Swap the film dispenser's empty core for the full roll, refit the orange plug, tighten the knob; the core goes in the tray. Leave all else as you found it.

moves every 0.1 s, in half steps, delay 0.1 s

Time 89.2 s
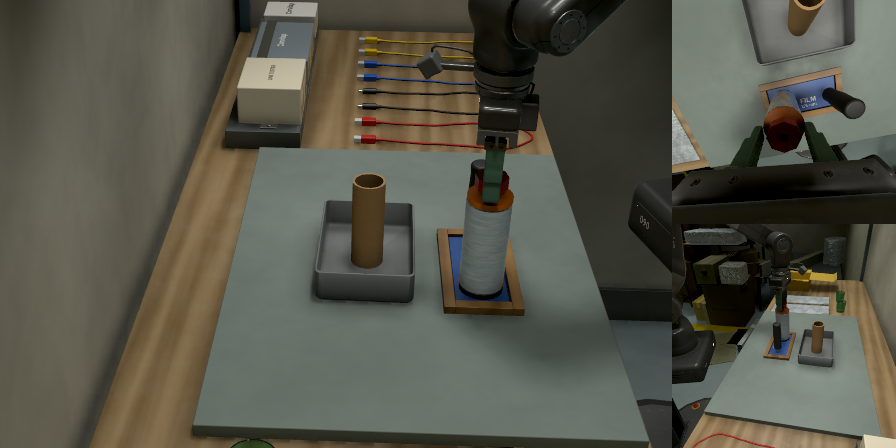C532 R551646511500600500507500600053e620528532

R502498501500478500460
R502498501500496500460
R502498501500500500490
R502498501500500500490
R502498501500500500490
hold
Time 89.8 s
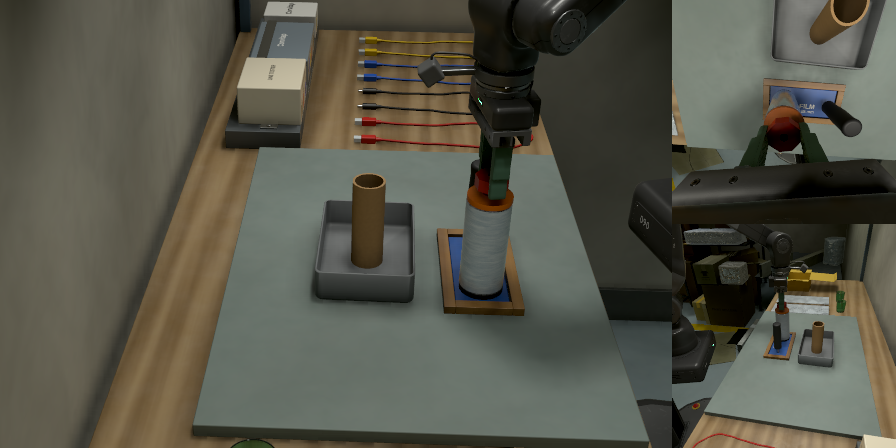C532 R551646511500600500487500599039e620528532

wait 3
R502498501500548500500
R502498501500594500500
R502500501500612500500
R502500501500612500500
R502500501500612500500
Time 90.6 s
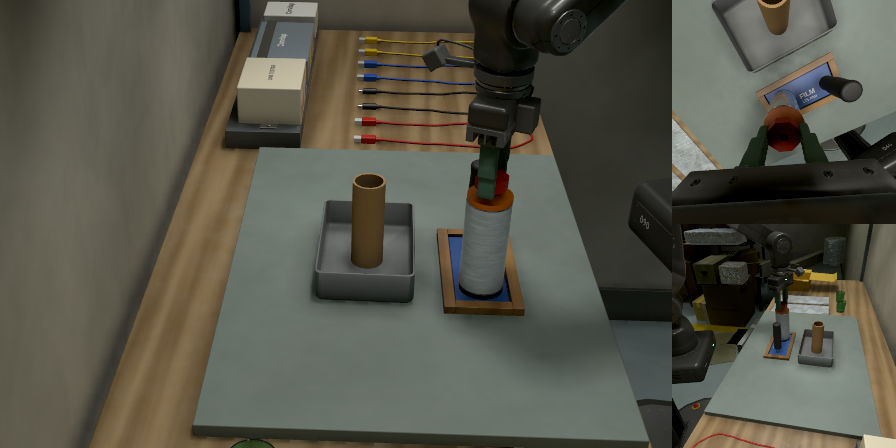C532 R551646511500600500551500586039e620528532

R502500501500612500500
R502500501500612500500
R502500501500612500500
R502500501500612500500
R502500501500614500500
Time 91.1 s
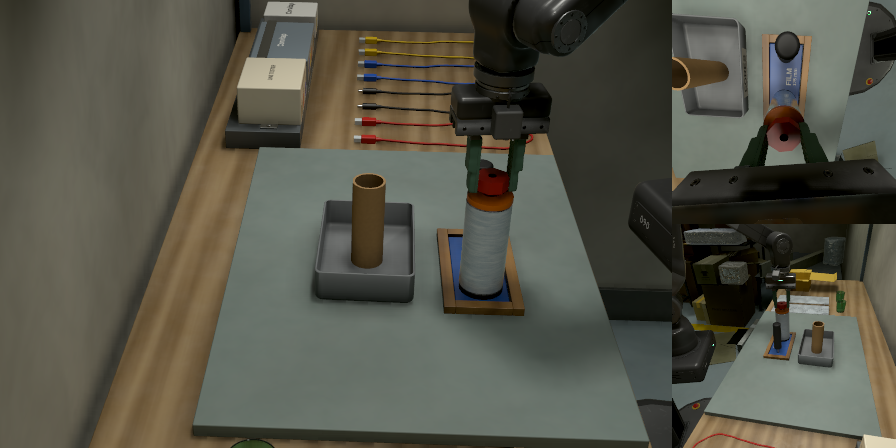C532 R551646511500600500600500498038e620528532

R502500501500614500500
R502500501500612500500
R502500501500612500500
R502500501500612500500
R502500501500612500500
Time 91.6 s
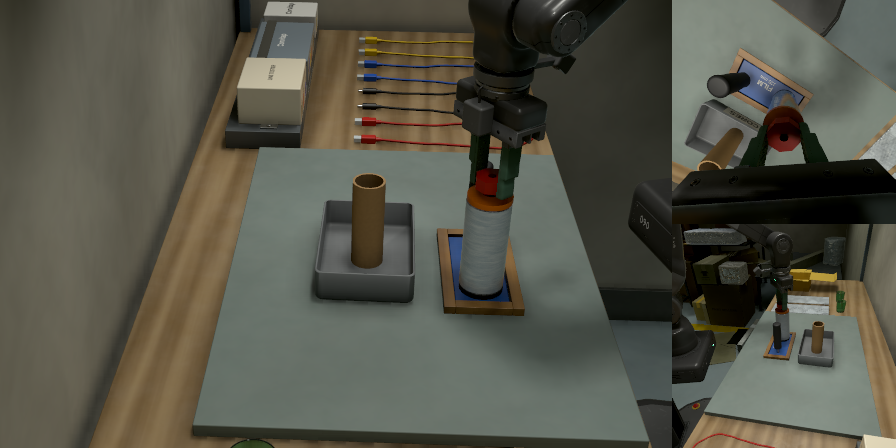C532 R551646511500600500547500412038e620528531

R502500501500612500500
R502500501500612500500
R502500501500614500500
R502500501500614500500
R502500501500612500500
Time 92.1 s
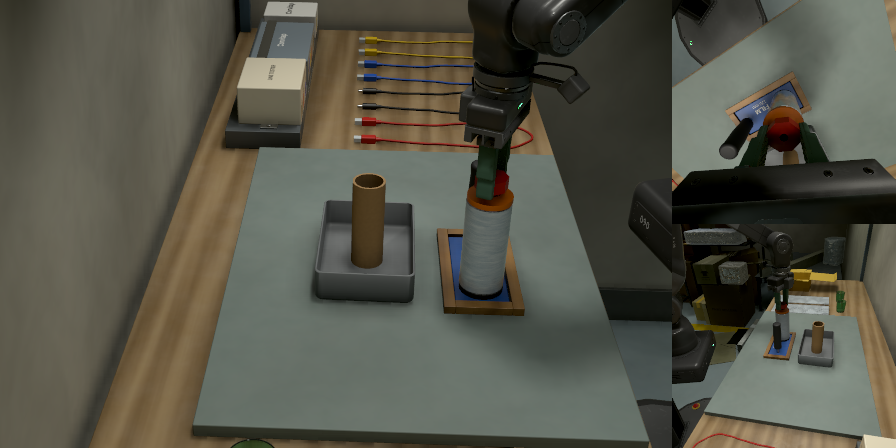C532 R551646512500600500446500416038e620528531

R502500501499612502500
R503500500499612502500
R502500501500612500500
R502500501500612500500
R502500501500612500500
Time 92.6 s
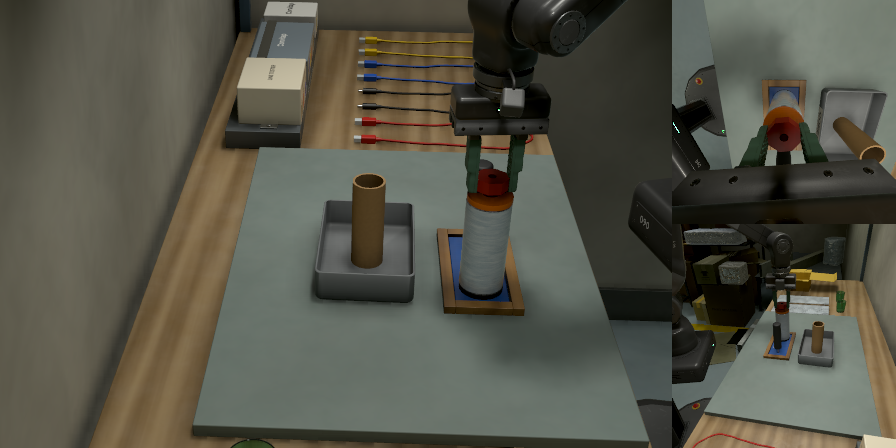C532 R551646512500600500400500505038e619528531

R502500501500606500515
R502500501500566500500
R502500501500524500500
hold
hold
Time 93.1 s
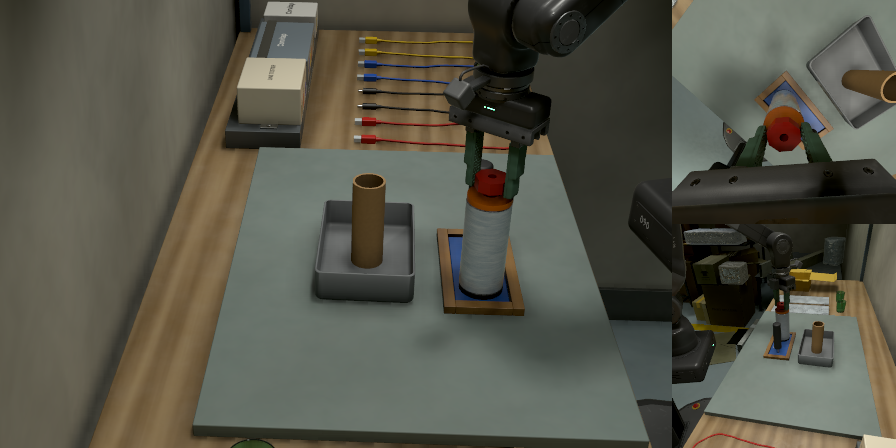C532 R551646512500600500422500562053e620528531

hold
R500498500500492500500
R500498500500452500500
R502500501500410500500
R502500501499392502500
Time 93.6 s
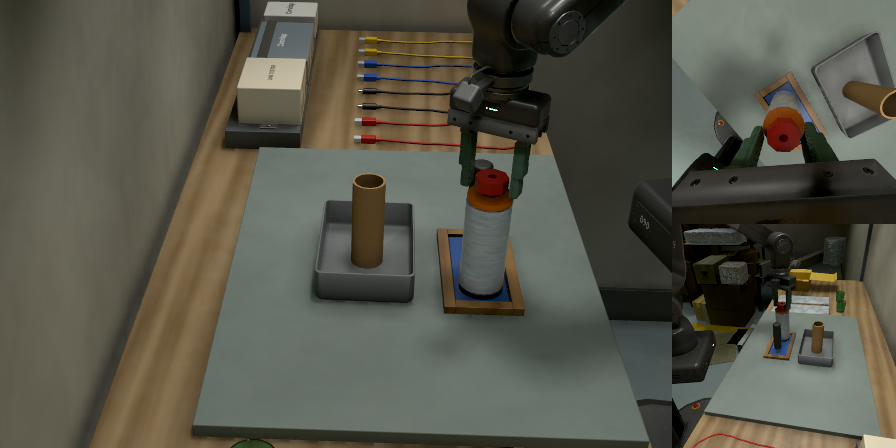C532 R551646512500600500409500541053e619528531

R502498501499388502500
R502498501500388500500
R502498501500388500500
R502500501500388500500
R502500501502388501500
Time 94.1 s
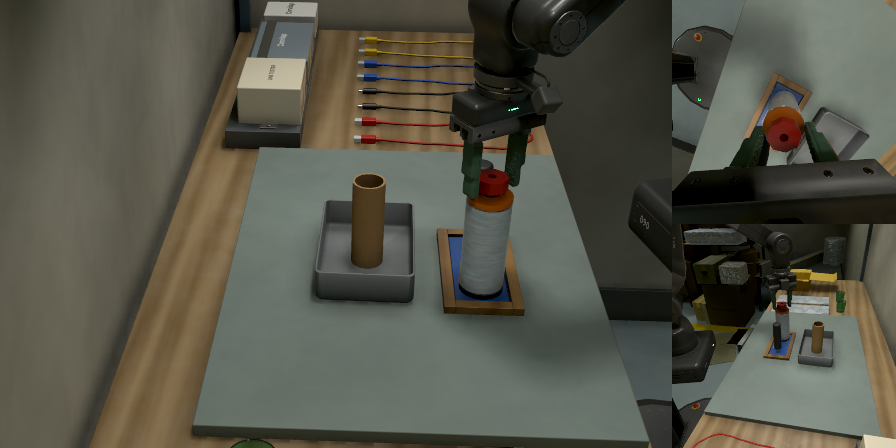C532 R551646512500600500419500441053e620528532

R502498501502388501500
R503498500500388500500
R502498501500388500500
R502500501500388500500
R502500501500388500500
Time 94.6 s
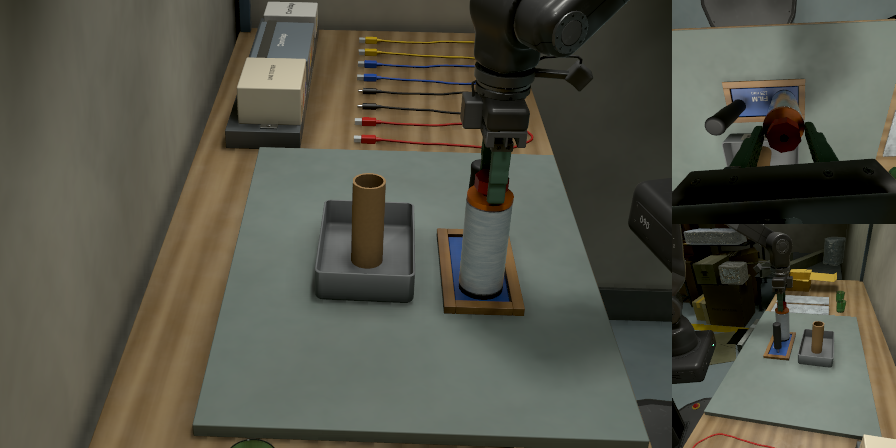C532 R551646512500600500511500401053e620528532

R502498501501388498500
R500498500500386500500
R500500500500386500500
R502500501502388501500
R502498501500388500500
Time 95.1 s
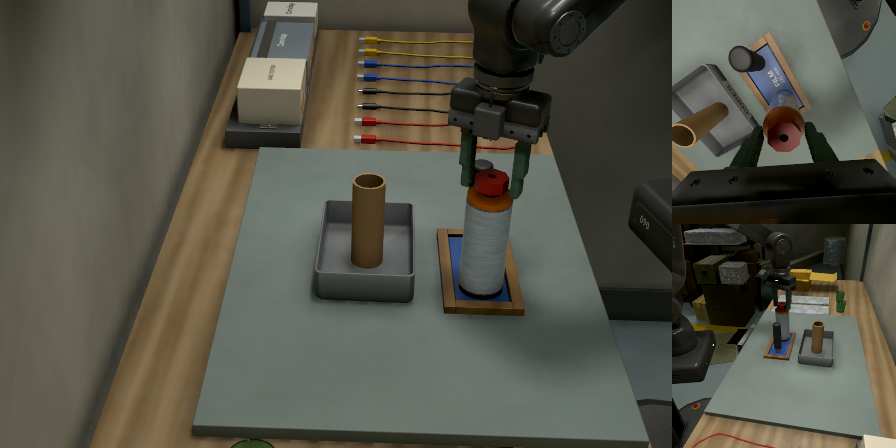C532 R551646511500600500592500462053e619528531

R502498501500388500500
R502498501500388500500
R502500501500388500500
R502500501500388500500
R502498501500388500500
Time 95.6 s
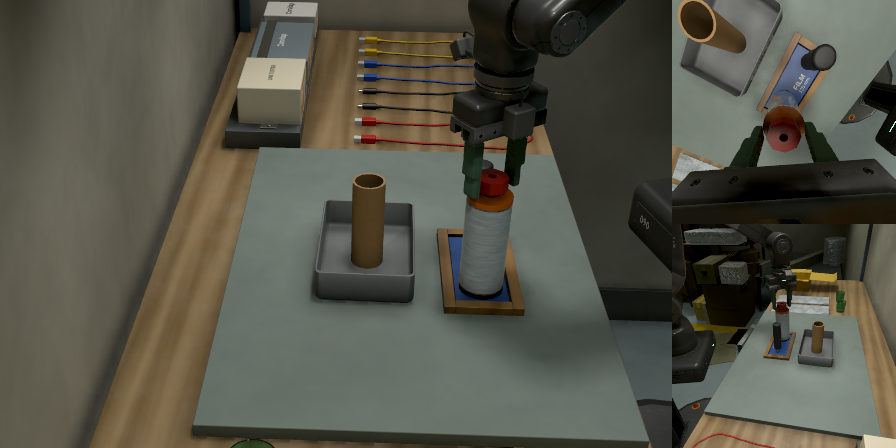C532 R551646512500600500579500561053e620528531

R502498501500388500500
R500498500499388502500
R502500501500396500460
R502500501500434500460
R502500501500476500460
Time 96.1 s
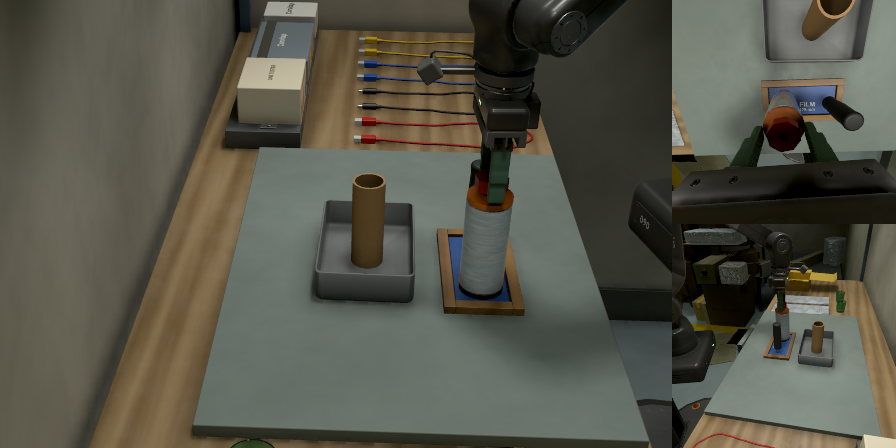C532 R551646512500600500492500600053e620528531

R502498501500496500460
R502498501500500500490
R502498501500502500490
R502498501500502500490
hold
hold
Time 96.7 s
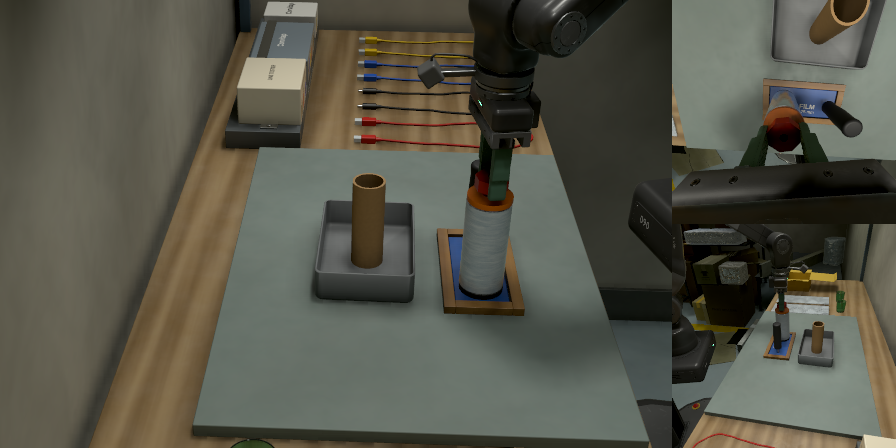C532 R551646511500600500488500599039e620528531

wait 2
R502498501500546500500
R502498501500594500500
R502498501500612500500
R502498501500612500500
R502498501500612500500
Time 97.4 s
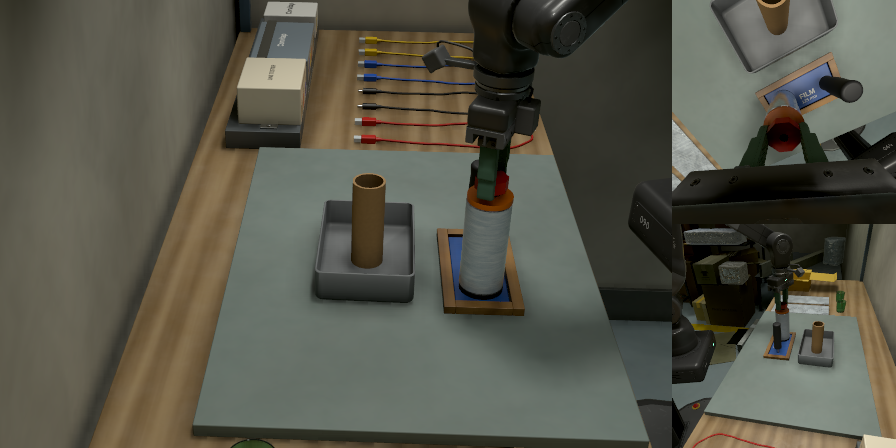C532 R551646511500600500551500586039e620528531

R502498501500612500500
R502498501500612500500
R502498501500612500500
R502498501500612500500
R502498501500612500500
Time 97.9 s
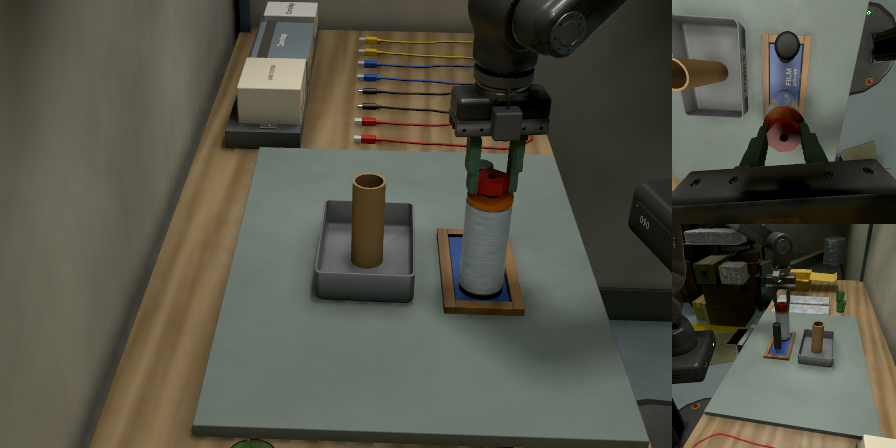C532 R551646511500600500600500498038e619528531

R502498501500612500500
R503498502500614500500
R503498502500614500500
R502498501500612500500
R502498501500612500500
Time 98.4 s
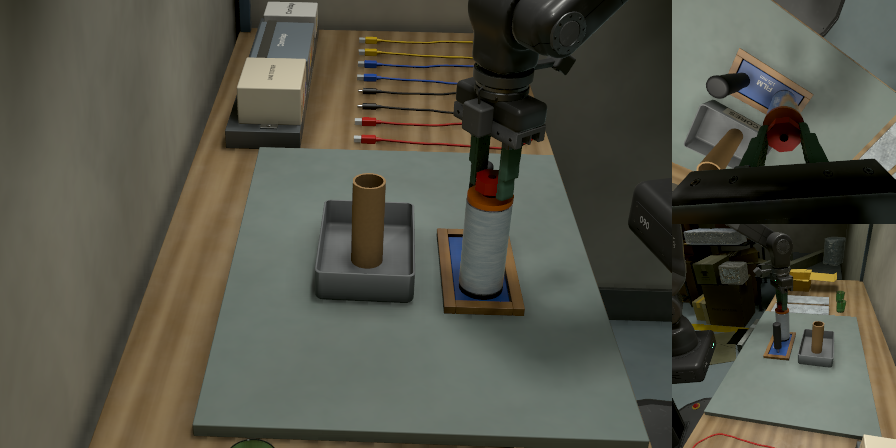C532 R551646511500600500547500412038e619528531

R502498501500612500500
R502500501500612500500
R502500501500612500500
R502500501500612500500
R502500501500612500500
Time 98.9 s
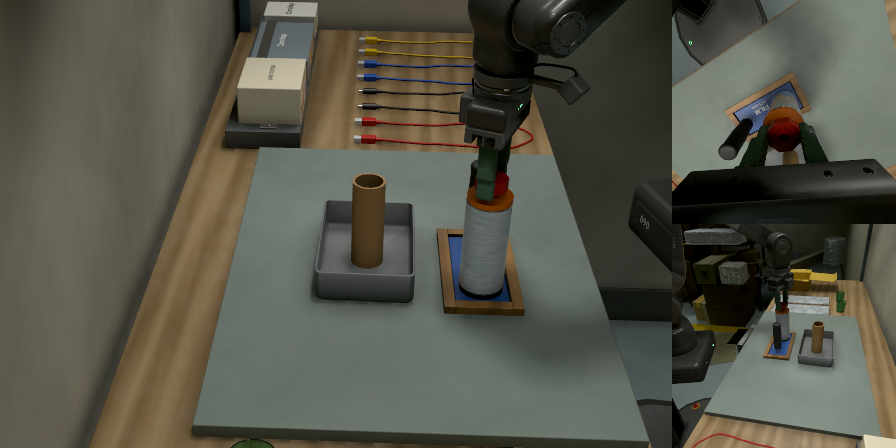C532 R551646511500600500446500416038e619528531

R502500501500614500500
R502500501500614500500
R502500501500612500500
R502500501500612500500
R502500501500612500500
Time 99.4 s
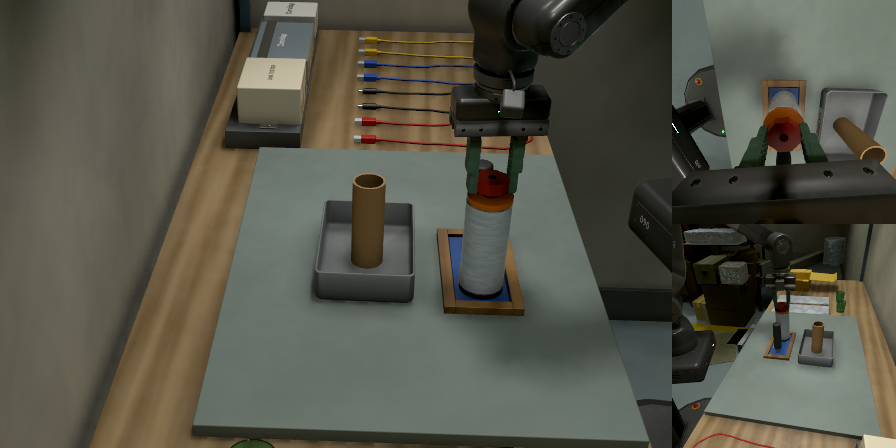C532 R551646512500600500400500505038e619528531

R502500501500604500515
R502500501500566500500
R502500501500524500500
hold
R502498501500492500500
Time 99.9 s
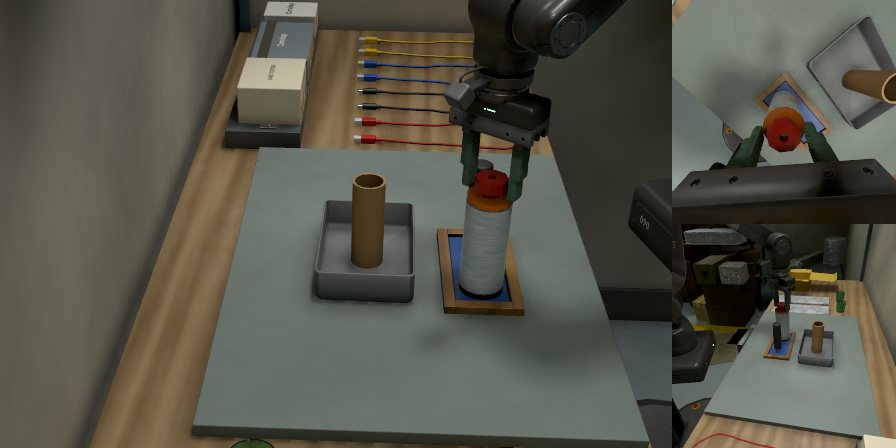C532 R551647512500600500421500562053e619528531

R502498501500452500500
R500498500500410500500
R500498500500392500500
R502498501500388500500
R502498501500388500500
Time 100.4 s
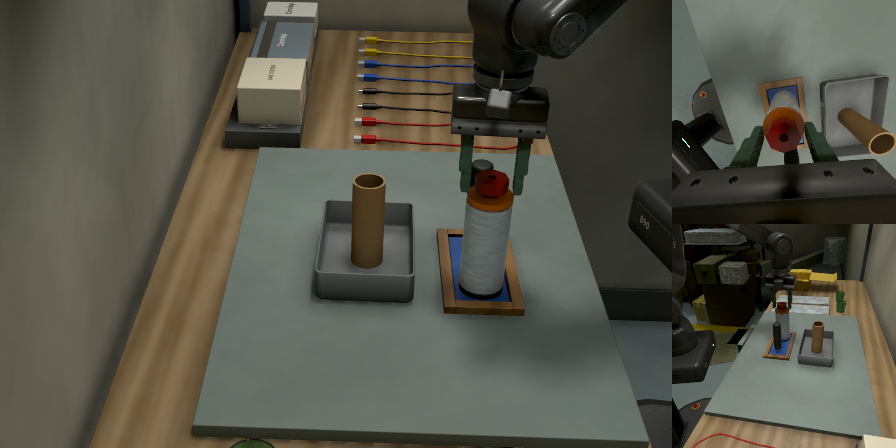C532 R551646511500600500400500501053e619529531

R502500501500388500500
R502500501500388500500
R502500501500388500500
R502498501500388500500
R502498501500388500500
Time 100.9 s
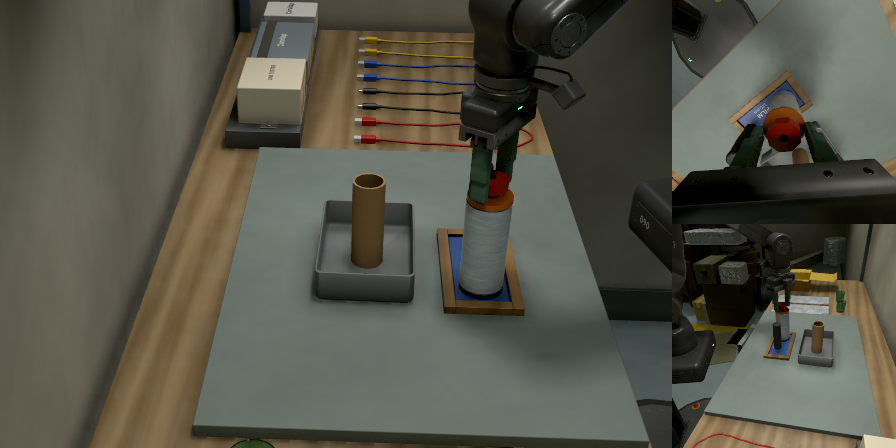C532 R551647512500600500450500413053e619528531

R502498501500388500500
R502500501500388500500
R502500501500388500500
R502498501500388500500
R502498501500388500500
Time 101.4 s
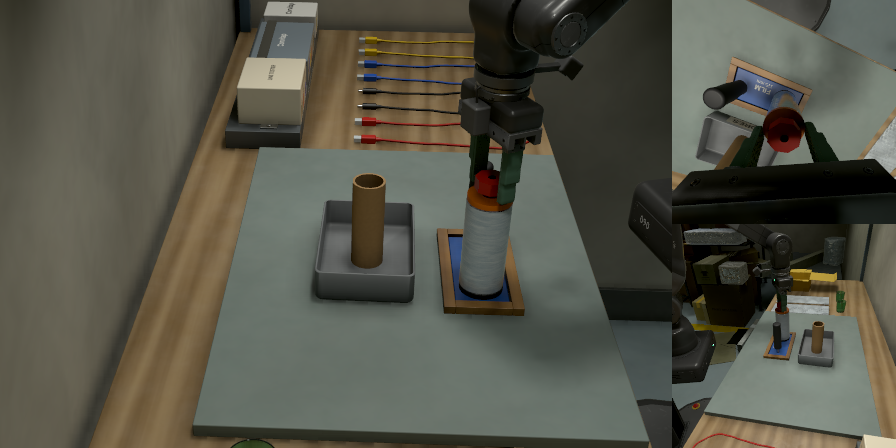C532 R551647512500600500551500414053e619528531

R502498501500388500500
R500500500500388500500
R500500500500386500500
R502500501502386501500
R502498501502388501500
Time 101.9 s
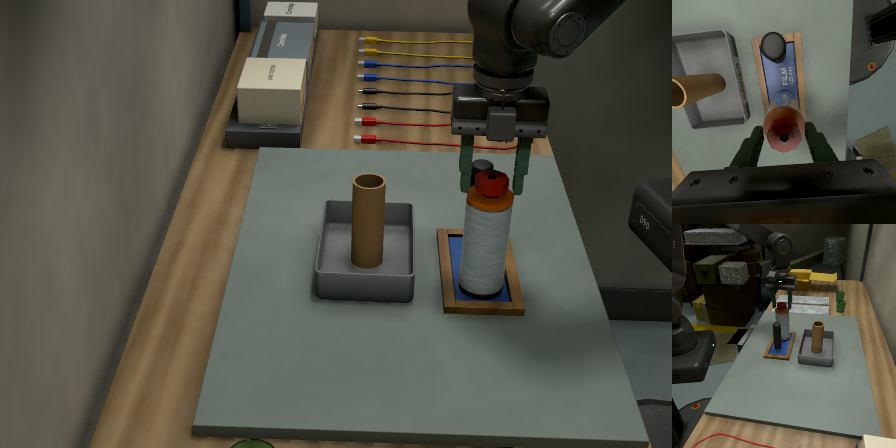C532 R551647512500600500600500503053e619528531

R503498500500388500500
R502498501500388500500
R502498501500388500500
R502498501500388500500
R502500501500388500500
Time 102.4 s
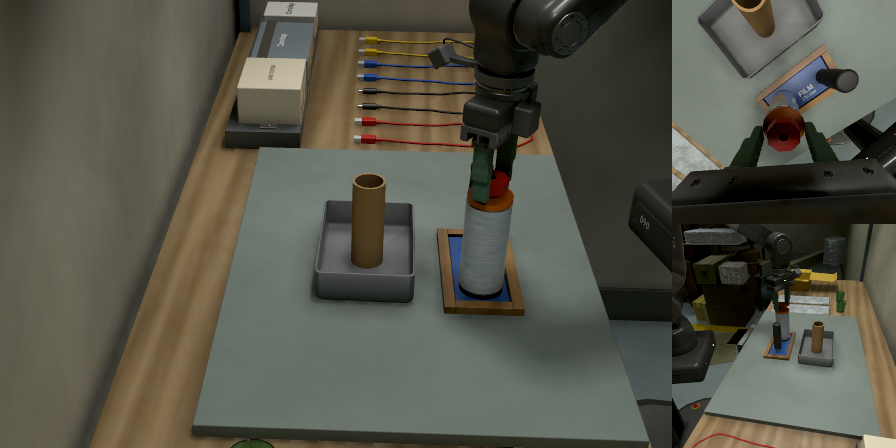C532 R551646511500600500547500588053e620528531

R502500501500396500460
R502500501500434500460
R502498501500476500460
R502498501500496500460
R502498501500502500490
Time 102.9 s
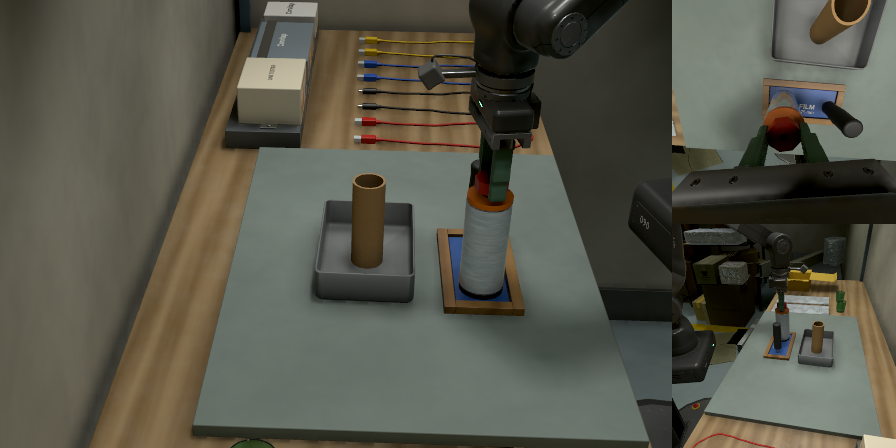C532 R551646511500600500487500599039e619528531

R502498501500502500490
R502498501500500500490
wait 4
R502498501500546500500
R502498501500592500500
R502498501500608500500
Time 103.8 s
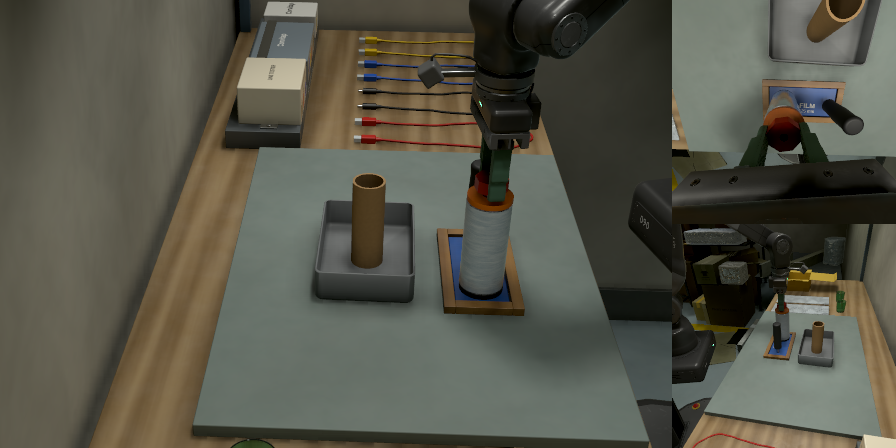C532 R551646511500600500501500600039e619528531

R502498501499610502500
R502498501499610502500
R502498501500610500500
R500498503500610500500
R500498503499610502500
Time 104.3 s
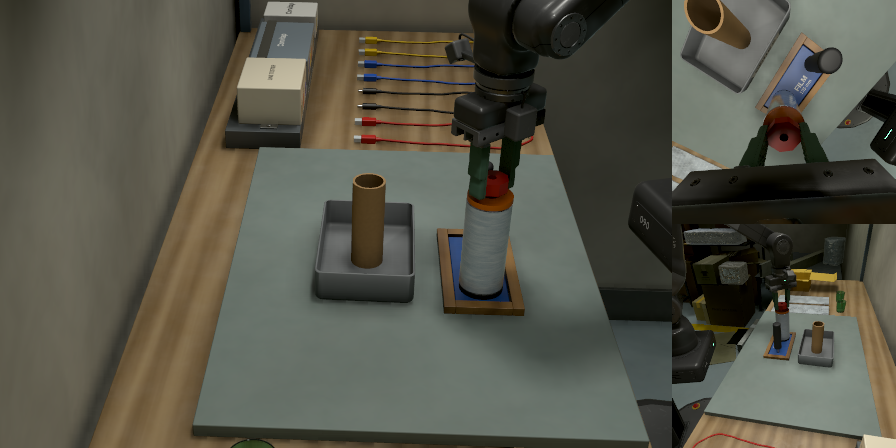C532 R551647511500600500586500551039e619528531

R502498501499612502500
R502498501500612500500
R503500502500610500500
R503500502500610500500
R503500502500610500500
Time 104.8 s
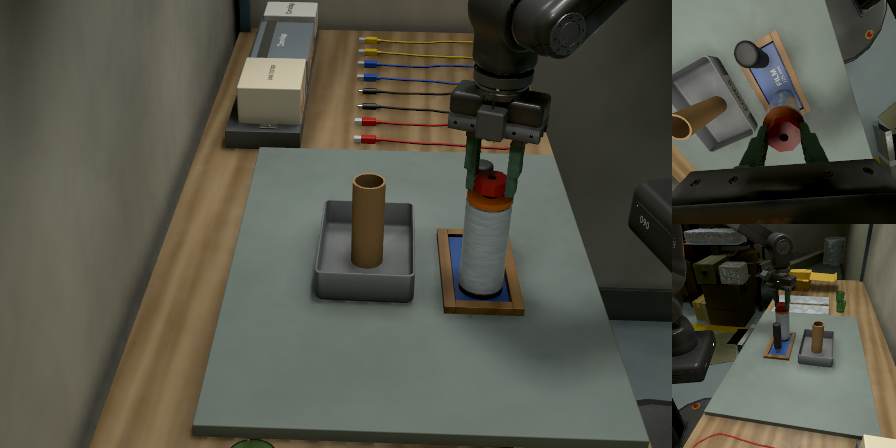C532 R551647511500600500587500451039e619528531

R503500502500610500500
R503500502500610500500
R503500502500606500500
R503500502500588500500
R503500502500564500500
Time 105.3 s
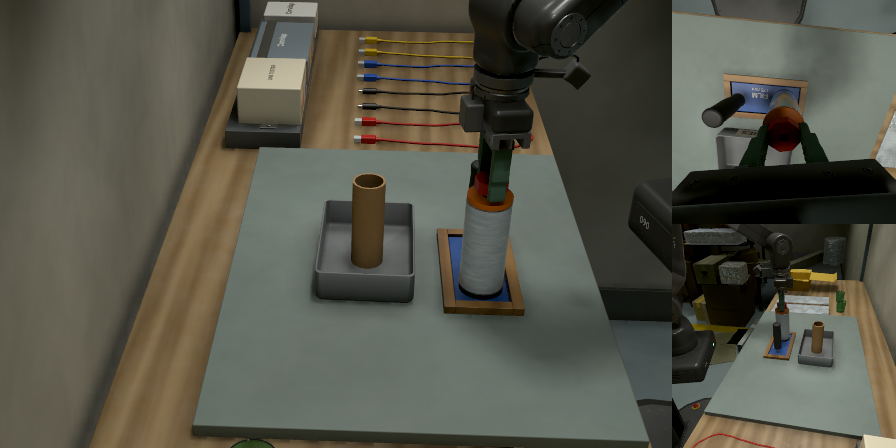C532 R551647511499600500504500400039e619528531

R503500502500536500500
hold
hold
R503500500500526500500
R503500500500550500500
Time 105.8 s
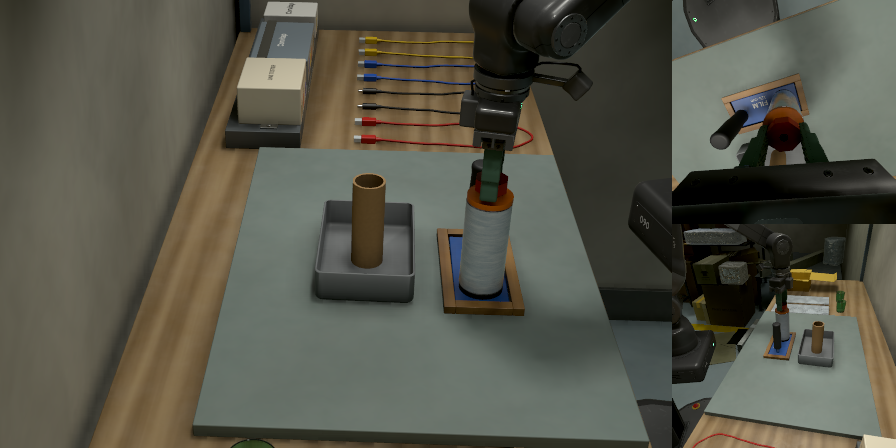C532 R551647512499600500475500403039e619528531

R503500500500558500500
R503500500498556499500
R502500501498538499490
R502498501500516500490
R502498501500506500490
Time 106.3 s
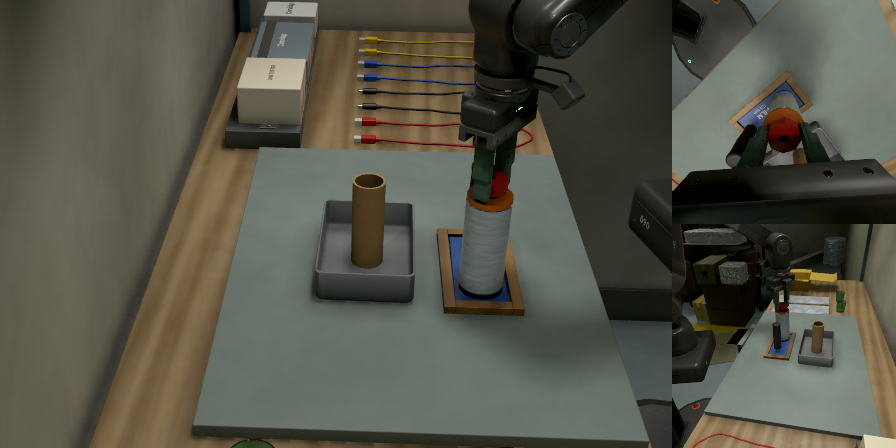C532 R551647511500600500439500421041e619528531

hold
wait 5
R502498501500504500519
hold
hold
hold
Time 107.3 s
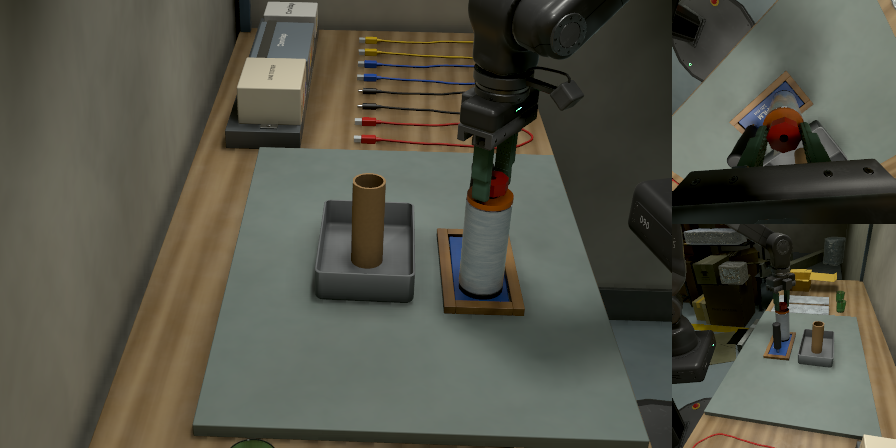C532 R551647512500600500438500422053e619528531

hold
R502500501
R502486501500500500506
R502464501
R502438501500500500509
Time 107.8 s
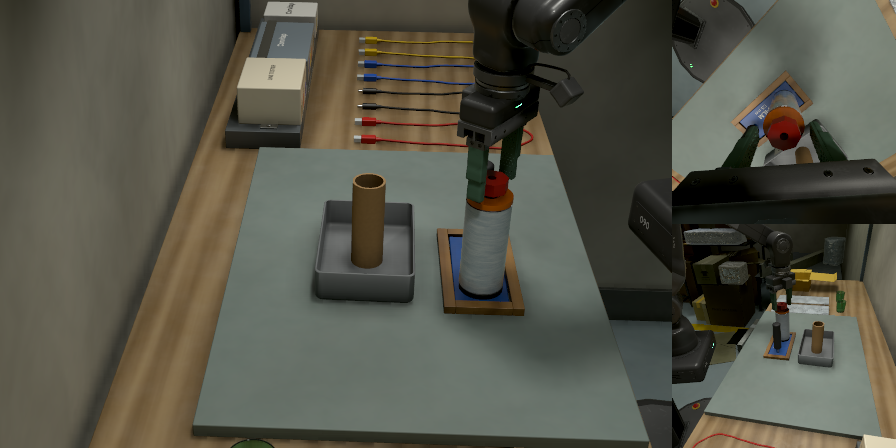C532 R551645512500600500437500422066e620528532

R502418501
R502416501500500500505
R502432501
R502456501
hold
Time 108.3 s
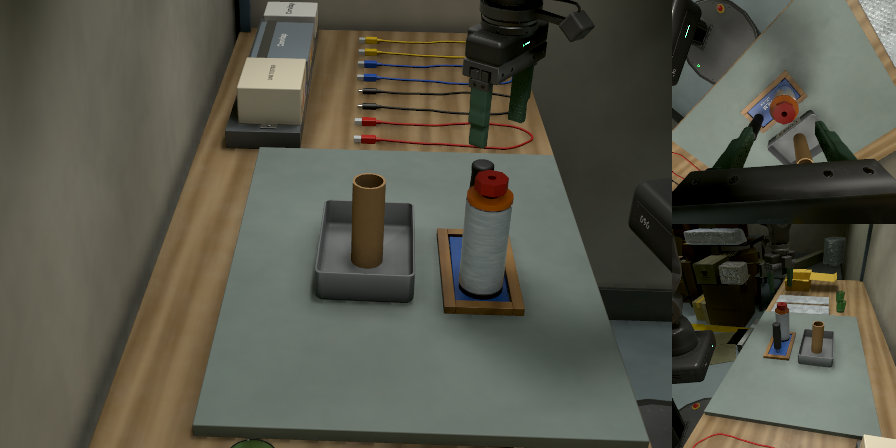C532 R551626512500600500437500422080e629525537

R500496500
hold
hold
hold
hold
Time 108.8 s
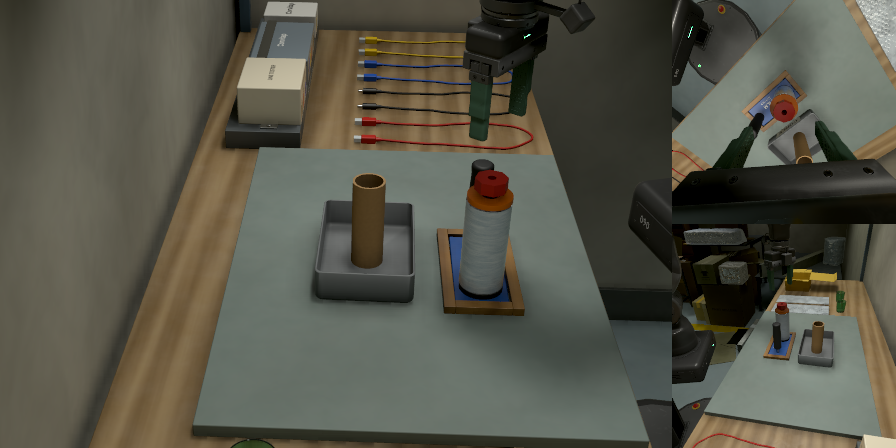C532 R551624512500600500437500422080e630525537

hold
hold
hold
hold
hold
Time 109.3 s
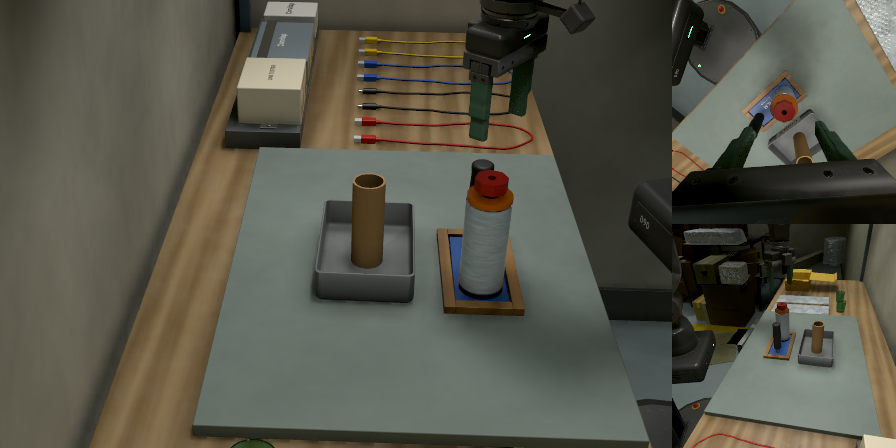C532 R551624512500600500437500422080e630525537

done
